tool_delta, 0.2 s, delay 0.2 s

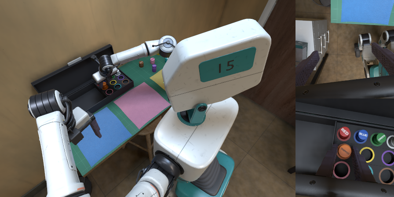R -280 791 729, -28 91 31, 74 0 68, 35. L -231 579 233, 0 100 0, 60 0 80, 128. Base. Camera 1646, -1 79 61, 100 2 0

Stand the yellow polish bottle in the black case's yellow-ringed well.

R506501486500500500500 B500500500
